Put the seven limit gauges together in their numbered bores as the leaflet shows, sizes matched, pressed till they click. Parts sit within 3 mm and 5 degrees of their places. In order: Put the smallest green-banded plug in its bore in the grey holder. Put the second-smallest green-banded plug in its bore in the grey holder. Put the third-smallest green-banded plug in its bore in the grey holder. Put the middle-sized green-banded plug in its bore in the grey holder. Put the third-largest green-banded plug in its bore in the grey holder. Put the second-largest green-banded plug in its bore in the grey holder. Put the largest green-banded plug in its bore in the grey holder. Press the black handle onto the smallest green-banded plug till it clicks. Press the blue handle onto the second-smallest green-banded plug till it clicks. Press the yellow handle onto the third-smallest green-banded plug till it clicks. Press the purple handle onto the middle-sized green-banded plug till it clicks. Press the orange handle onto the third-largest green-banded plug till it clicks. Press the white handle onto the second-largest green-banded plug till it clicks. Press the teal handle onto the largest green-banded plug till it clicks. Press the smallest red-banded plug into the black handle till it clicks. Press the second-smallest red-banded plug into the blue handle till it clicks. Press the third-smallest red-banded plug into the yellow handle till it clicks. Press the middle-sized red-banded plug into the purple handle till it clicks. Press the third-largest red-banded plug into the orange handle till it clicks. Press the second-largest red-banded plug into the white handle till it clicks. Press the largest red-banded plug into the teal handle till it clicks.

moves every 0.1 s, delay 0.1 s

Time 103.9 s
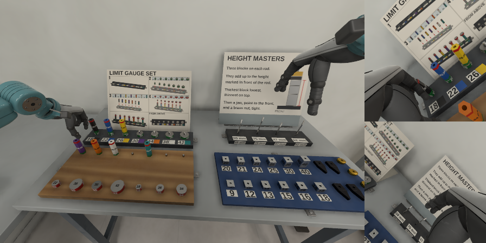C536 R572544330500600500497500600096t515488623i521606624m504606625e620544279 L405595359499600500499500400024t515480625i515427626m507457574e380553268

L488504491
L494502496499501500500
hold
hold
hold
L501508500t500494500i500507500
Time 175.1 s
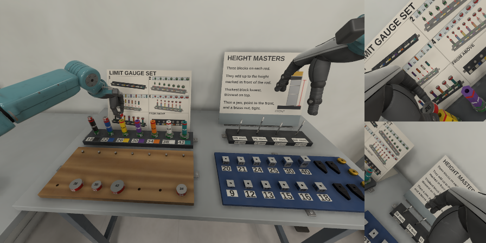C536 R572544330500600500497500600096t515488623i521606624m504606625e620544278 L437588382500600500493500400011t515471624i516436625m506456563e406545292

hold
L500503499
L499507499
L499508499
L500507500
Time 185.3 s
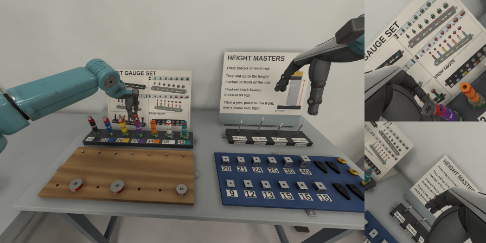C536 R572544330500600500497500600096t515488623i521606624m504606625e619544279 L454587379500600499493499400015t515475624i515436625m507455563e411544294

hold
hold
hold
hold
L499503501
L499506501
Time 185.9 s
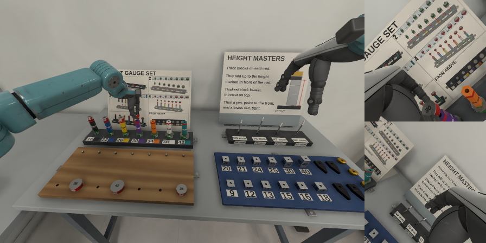C536 R572544330500600500497500600096t515488623i521606624m504606625e619544279 L455588381500600500493500400015t515475624i515436625m507455563e413543295

L500508500
L500507500
L500506500
L500505500
hold
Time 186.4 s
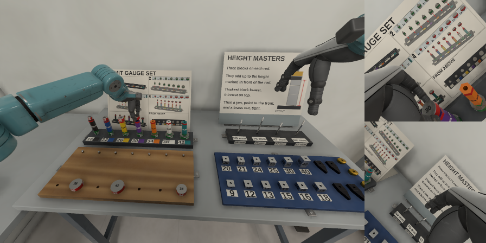C536 R572544330500600500497500600096t515488623i521606624m504606625e619544279 L455591382500600500493500400015t515475624i515436625m507455563e413545295

hold
hold
L500506500t502482495i503517495
L499510500t502480494i503518494
L499512500i503519494
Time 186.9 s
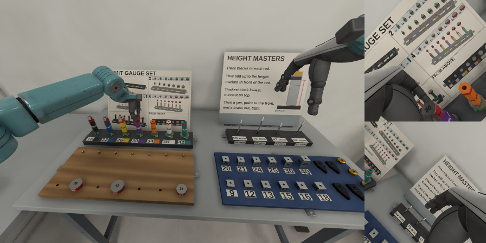C536 R572544330500600500497500600096t515488623i521606624m504606625e619544279 L455592382500600500493500400014t515475624i516436625m507455563e413546296

L498512499
L498514499
L497514499
hold
L498509500
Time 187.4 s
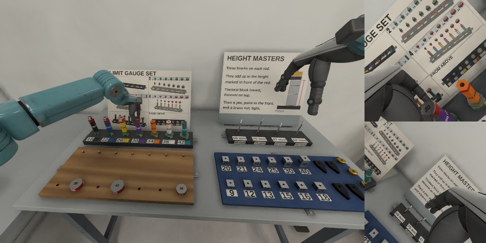C536 R572544330500600500497500600096t515488623i521606624m504606625e619544279 L454594382501600501493501400014t516474624i516436625m507455563e413547295

L499504500
L500499501
L500496501
L500493500
hold
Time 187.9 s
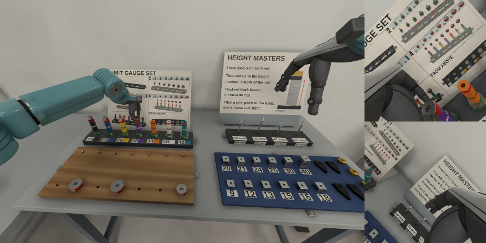C536 R572544330500600500497500600096t515488623i521606624m504606625e619544278 L455593381500600500493500400014t516474624i515436626m507455563e413547295

hold
hold
L500501501t502482495i503518494
L500504500t502484496i502517495
Lt502485496i502516495
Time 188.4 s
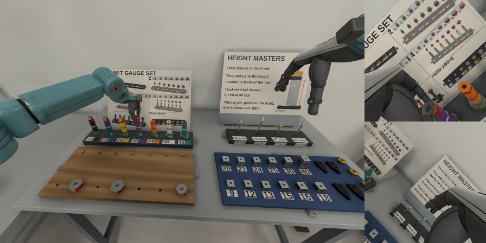C536 R572544330500600500497500600096t515488623i521606624m504606625e619544279 L455593382500600500493500400014t516474624i516436626m507455563e413546295

L500501500i502515495
L500500500t501486497
Li502514496
hold
Lt501486497i502513496
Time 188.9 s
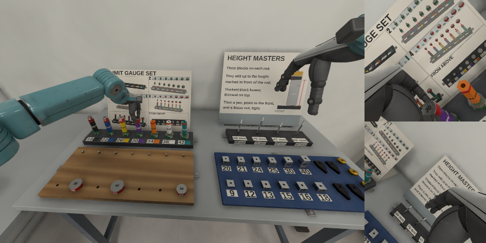C536 R572544330500600500497500600096t515488623i521606624m504606625e619544279 L455594382500600500493500400014t516475624i515436625m507455563e413547295

Lt500490497i501510497
Lt500497499i500504499
Lt500501500i500499500
Lt500501500
Lt500501500i500498500
Lt500502500i500498500
Lt500505500i500493500m500500502
Lt500512500i500488500m500501506
Li500487500m500502507
Lt499506500m500501507
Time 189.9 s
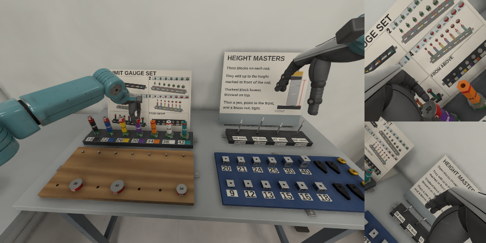C536 R572544330500600500497500600096t515488623i521606624m504606625e619544279 L455593382500600500493500400025t516482624i515428626m507456565e413547295

Lt499501500i500496500m500500506
hold
Lt500499500
hold
L500499500m499500501
L500493500
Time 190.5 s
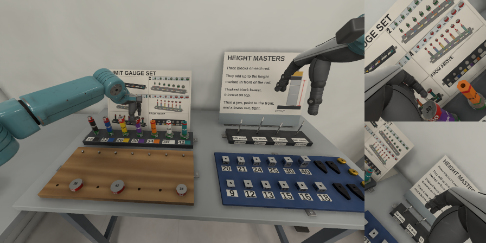C536 R572544330500600500497500600096t515488623i521606624m504606625e619544279 L455594382500600500493500400035t515488624i515419626m507457573e413547295

L502486498
L508485489
L515488478e490489495
L523496468
L528504461
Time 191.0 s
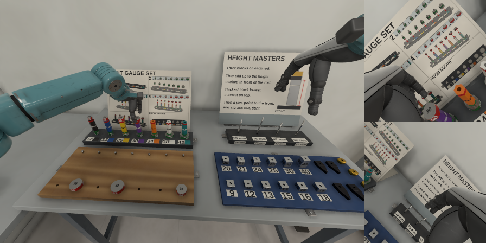C536 R572544330500600500497500600096t515488623i521606624m504606625e619544278 L458588377500600501493501400034t515487624i515419626m506457574e411544294

L530511459
L530514459
L530515459
L530515459e503503502
L530516459e508503504
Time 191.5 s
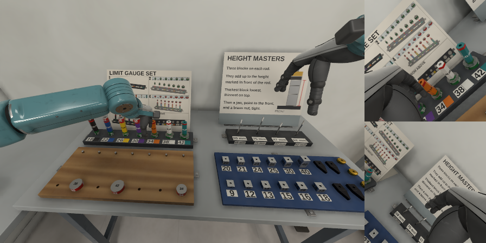C536 R572544330500600500497500600096t515488623i521606624m504606625e620544279 L473593356500600501494501400034t515487624i515419626m506457574e408545293

L530515460e512505506
L530516459e515507507
L530516459e518508508
L530515459e523508509
L529515459
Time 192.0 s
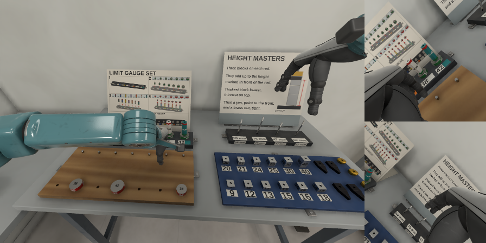C536 R572544330500600500497500600096t515488623i521606624m504606625e619544279 L488601334500600501493501400034t515487624i515419626m506457574e414548295

L527514463
L524512468
L519510474
L514507481
L507504490
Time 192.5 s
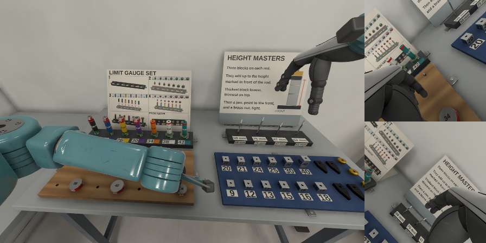C536 R572544330500600500497500600096t515488623i521606624m504606625e619544279 L501608316500600501493501400034t515487624i515419626m506457574e426553299

hold
L500500500
hold
hold
L500507500t500495500i500505500
L500513500e501504499
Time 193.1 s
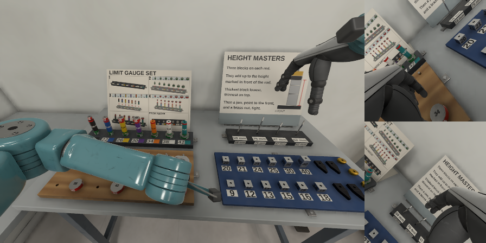C536 R572544330500600500497500600096t515488623i521606624m504606625e619544279 L503609313500600500493500400034t515487624i515419626m506457574e429554299

L500515500t500495500i500505500
L500512500t500496500i500506500
L500509500t500496500i500506500
L500505500t500496500i500506500
Lt500496500i500506500
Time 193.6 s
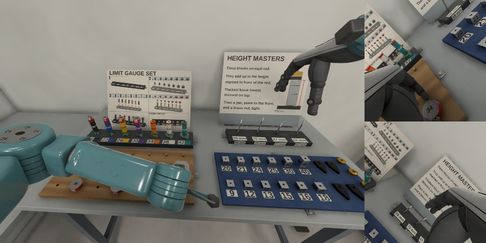C536 R572544330500600500497500600096t515488623i521606624m504606625e620544279 L503615313500600500493500400024t515481624i515427626m506457574e429557299

L500501500t500496500i500506500
Lt500496500i500506500
Lt499500500i500502500
Lt500495499i500506498m500500499
Lt500489498i501511497m501500497
Lt501486497i502514496
L500499499t501486497m500500497
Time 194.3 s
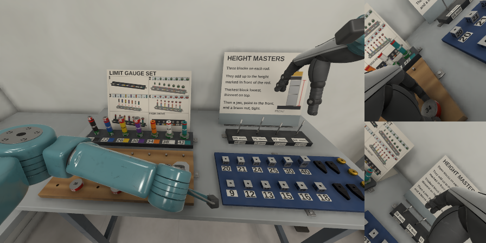C536 R572544330500600500497500600096t515488623i521606624m504606625e620544279 L503616313500600500493500400018t515478624i515434625m506457573e429558299

L500493500t501485497i502514496m500500497
L499485502m500500497
L495480511t501486497m500500497
L489479522
L484479535m500500497e482483497
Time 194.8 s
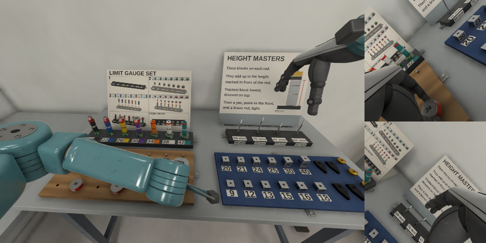C536 R572544330500600500497500600096t515488623i521606624m504606625e619544279 L502611315500600500493500400017t515477624i516434625m507457568e427555299

L480480543e480483496
L478481547e481486495
L477481547m500499497e484489495
L477481547e488490496
L478482546e492491497
